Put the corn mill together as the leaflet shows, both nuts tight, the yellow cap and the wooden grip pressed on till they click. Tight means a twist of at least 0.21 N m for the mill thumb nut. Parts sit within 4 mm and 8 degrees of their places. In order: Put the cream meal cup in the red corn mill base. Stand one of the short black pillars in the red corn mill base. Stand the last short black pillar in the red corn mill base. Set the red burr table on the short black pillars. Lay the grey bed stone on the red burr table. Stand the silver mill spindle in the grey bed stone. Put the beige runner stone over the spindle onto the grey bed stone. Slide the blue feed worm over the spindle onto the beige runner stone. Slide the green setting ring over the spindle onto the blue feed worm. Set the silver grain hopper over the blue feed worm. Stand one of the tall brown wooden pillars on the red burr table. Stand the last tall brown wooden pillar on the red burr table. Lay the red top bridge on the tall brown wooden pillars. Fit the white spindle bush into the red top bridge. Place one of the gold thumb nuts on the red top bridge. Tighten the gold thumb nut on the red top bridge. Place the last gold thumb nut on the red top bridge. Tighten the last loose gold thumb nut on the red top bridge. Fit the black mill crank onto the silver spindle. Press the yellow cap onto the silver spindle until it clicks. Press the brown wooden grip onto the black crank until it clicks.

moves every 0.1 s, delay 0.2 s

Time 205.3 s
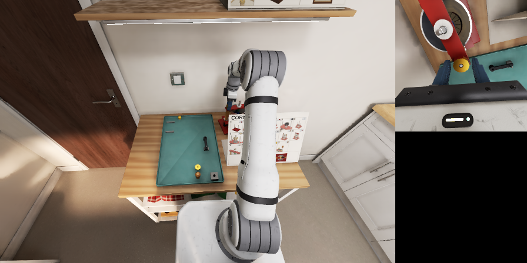C550 R548647425500600500500500400042e542547342 E498550

R500499500500443500500
R500499500500443500500
R500500500500444500500
R500500500500444500500
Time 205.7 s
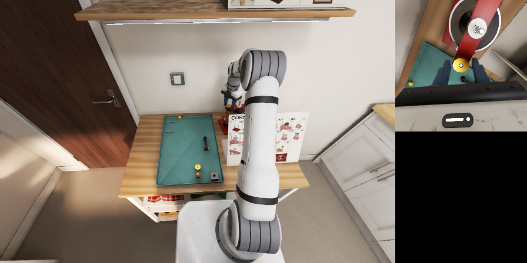C550 R548647425500600500574500433042e542547342 E498550

R501500500500443500500
R501500499500443499500
R500500499500443499500
R499499500500443500500
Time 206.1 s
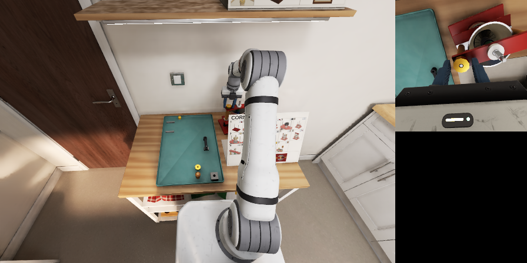C550 R548647425499600500600501509042e542547342 E498550

R500499500500444500500
R501500500500444500500
R500500500500445500500
R500500500500452500500
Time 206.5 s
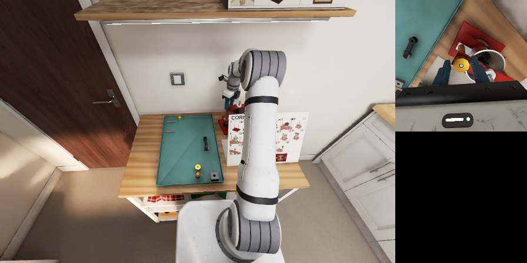C550 R548647425500600500561500580042e542547342 E498550

R500500500500463500500
R500500500500479500500
hold
R500499500500499500500
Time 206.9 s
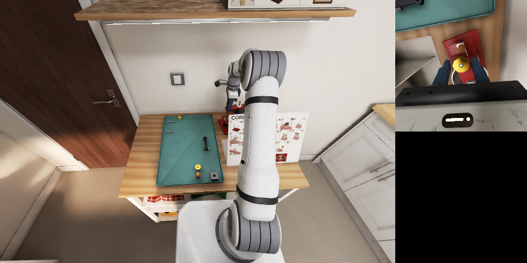C550 R548648425500600499496501600042e542547342 E498550

R500499499500500500460
R500499499500500500460
R500500500500500500462
hold
